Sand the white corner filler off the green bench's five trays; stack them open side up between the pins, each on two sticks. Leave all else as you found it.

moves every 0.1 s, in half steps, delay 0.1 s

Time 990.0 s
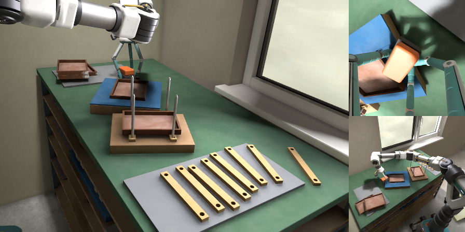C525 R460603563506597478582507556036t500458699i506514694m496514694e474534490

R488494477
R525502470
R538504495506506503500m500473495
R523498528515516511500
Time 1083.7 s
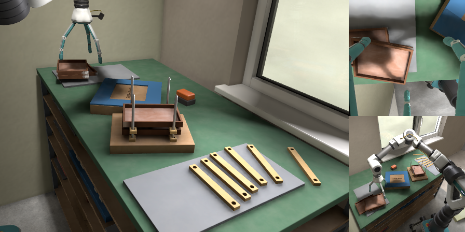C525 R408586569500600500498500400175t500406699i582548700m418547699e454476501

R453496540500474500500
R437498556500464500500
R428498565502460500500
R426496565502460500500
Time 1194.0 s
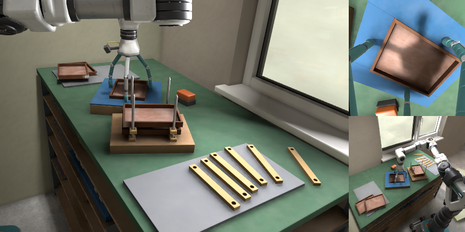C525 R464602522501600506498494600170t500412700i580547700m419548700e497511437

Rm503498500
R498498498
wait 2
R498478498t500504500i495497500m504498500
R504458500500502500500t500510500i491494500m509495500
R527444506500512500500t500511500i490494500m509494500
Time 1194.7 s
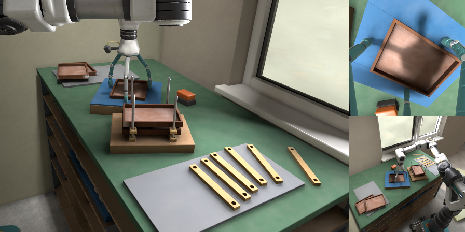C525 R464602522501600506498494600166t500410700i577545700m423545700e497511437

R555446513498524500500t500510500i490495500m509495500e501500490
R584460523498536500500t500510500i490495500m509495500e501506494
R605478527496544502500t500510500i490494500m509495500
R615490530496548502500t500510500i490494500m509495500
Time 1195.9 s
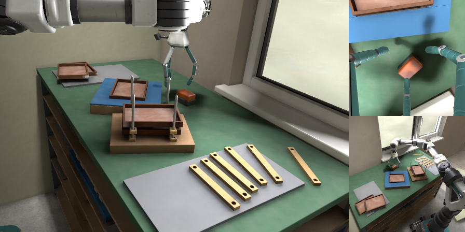C525 R511594534500600501561500579094t500446700i546527700m453527700e497516444

R559510513500528498500i501501500
R533504507t500498500m496502500
hold
hold
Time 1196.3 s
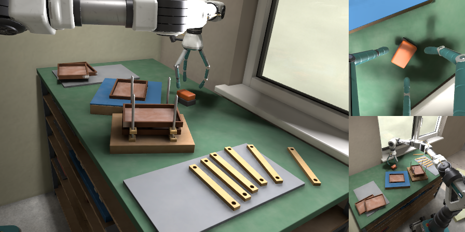C525 R523596537499600500574501567091t500448700i544526699m455526700e496519451

hold
hold
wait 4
R498510496500502500500
R498524496
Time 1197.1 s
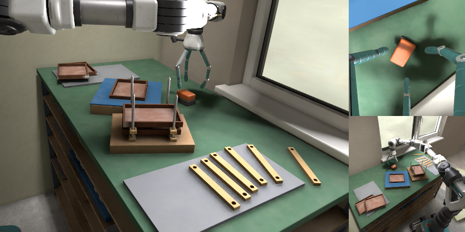C525 R523597537500600500575500567092t500448700i545526699m455526699e496519451

R498548496
R498562498
R498568498
R498560496
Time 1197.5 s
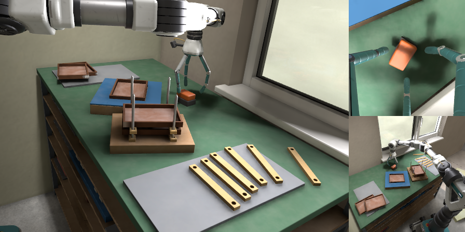C525 R523603537500600500575500566092t500448700i545526699m455526699e496520451

R498548496
R498534496
R498520498
hold
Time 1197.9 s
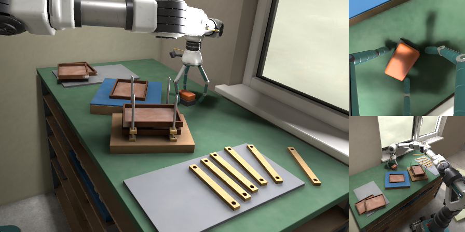C525 R523613537500600500575500566092t500448700i545526699m455526699e495522453

hold
hold
Rt500503500i498498500m503499500
Rt500508500i493496500m507496500
R498496496t500512500i490494500m510494500
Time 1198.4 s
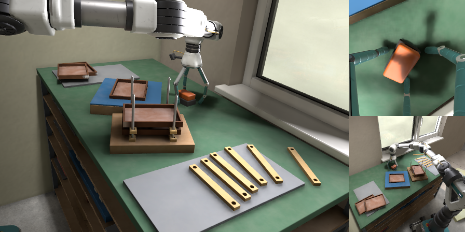C525 R523614537500600500575500566091t500448700i545526699m455526699e495522453

Rt500512500i490494500m510494500
Rt500512500i490494500m510494500
Rt500498500i490494500m510494500
Ri502500500m510493500
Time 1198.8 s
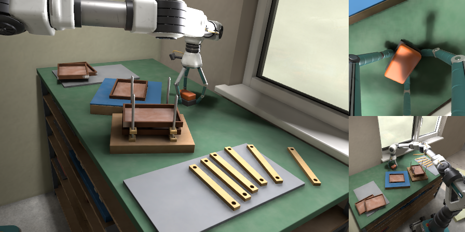C525 R523614537500600500575500566066t500461700i533520700m467520700e495522453

Rm510492500
Rt500503499i498498499m500498499
Rt500517497i480489496m510492496
Rt500529494i466480490m524484491
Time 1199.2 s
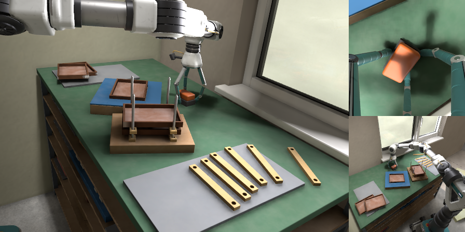C525 R523614537500600500575500566061t500456700i533519699m476515700e495522453

Rt500536491i465476487m534477485
Rt500536490i480477490m526475487
Rt500534491i494477494m512475491
Rt500533492i498476496m504473494
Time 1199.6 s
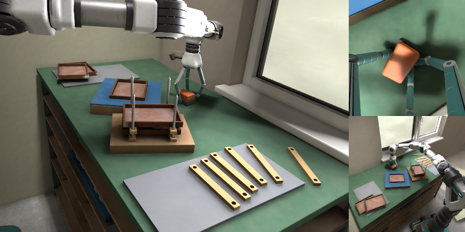C525 R523614537500600500575500566037t500459699i507515695m494515694e495522453

Ri483480491m515480491
hold
hold
R498476498i487480491
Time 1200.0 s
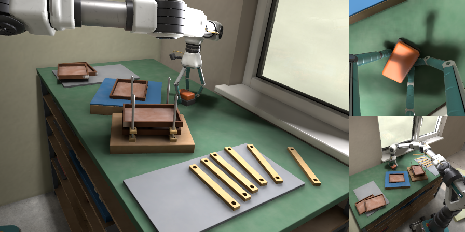C525 R523614537500600500575500566036t500458699i505515695m495515694e495522453

R498452498500502500500i486480491
R496420498500506500500
R492402499500514500500
R490414499498526500500
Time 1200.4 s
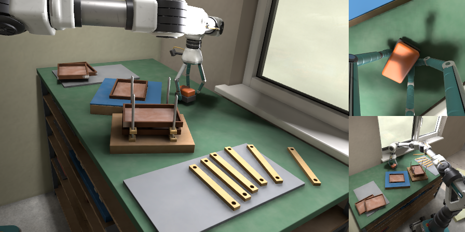C525 R523608537500600500576500565036t500458699i505515695m495515694e496521452

R486440499498538502500
R482464500496546502500
R482476502496548502500
R482478502496550500500
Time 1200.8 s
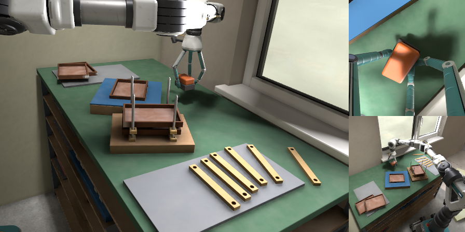C525 R522597537499600499586501550036t500458699i505515695m495515694e496519451

R482480502496550500500
R482482500498550500500
R482482500498550502500
R482484500498550502500
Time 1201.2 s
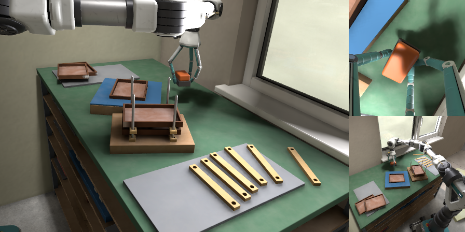C525 R519594538498600497597502524036t500458699i505515695m495515694e495520453

R480486500498550502500
R478490500498550502500
R476492500498550502500
R478494500500550504500
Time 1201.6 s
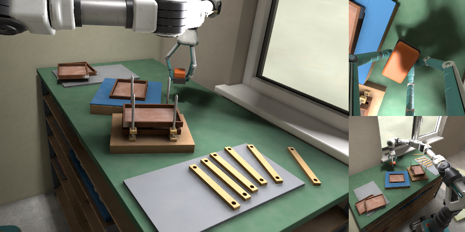C525 R516593538496600497600504495036t500458699i505515695m495515694e495520453

R476496500500548504500
R478496500500548504500
R476496500498550502500
R476496500498550502500
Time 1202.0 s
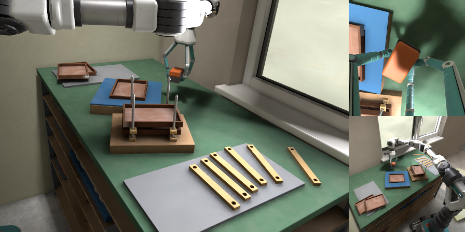C525 R512593539494600498595506468036t500458699i505515695m495515694e496519452

R476496500500550504500
R476496500500550504500
R476496500500550504500
R476496500498550504500
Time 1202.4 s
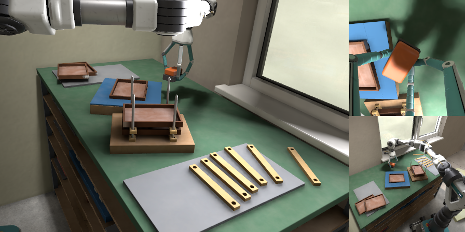C525 R509593539491600500581507442036t500458699i505515695m495515694e496519451

R476496500498550504500
R476496500500550502500
R478500500500548502500
R480520500500538502500
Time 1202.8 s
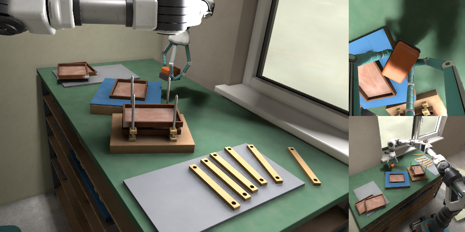C525 R505593540490599502561508421036t500458699i505515695m495515694e496518450

R484544499500528502500
R490554499500516502500
R496548498
R498528498
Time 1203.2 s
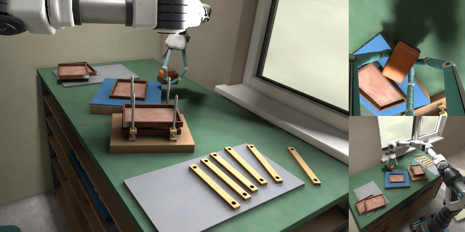C525 R502598540489599503546508411036t500458699i505515695m495515694e496518449

R498512496
hold
hold
hold
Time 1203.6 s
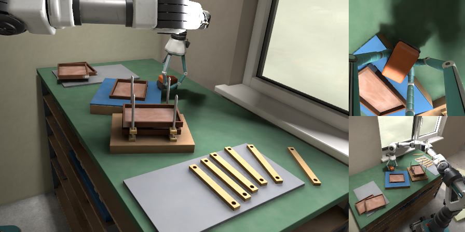C525 R502603540489599504545508411036t500458699i505515695m495515694e496518449

R482496522502486498500
R466496541504476496500
R440496548504476496500
R430496526
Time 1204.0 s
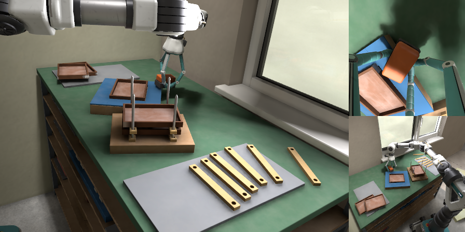C525 R499603544490599504552509415036t500458699i505515695m495515694e496520451

R447496471
R477498428
R516498458
R534494519
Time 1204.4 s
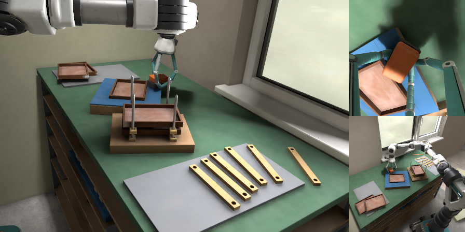C525 R493603541491600504555508417036t500458699i505515695m495515694e496518450

R511496553
R474498541
R464498475
R482494429
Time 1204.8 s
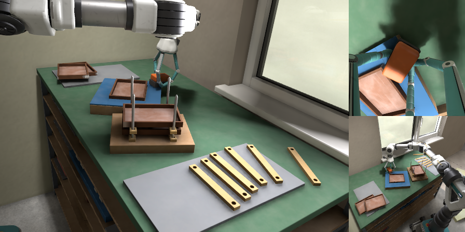C525 R493603547490599504555509417036t500458699i505515695m495515694e495522454

R519494460
R534494519
R511496553
R473500539
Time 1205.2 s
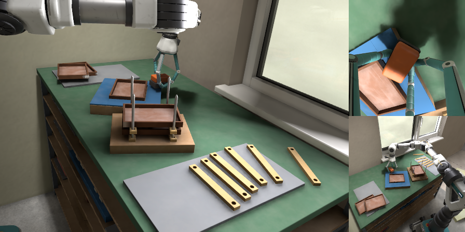C525 R496602543491599505555509417036t500458699i505515695m495515694e496518449

R464498475
R482494429
R519494460
R534494519
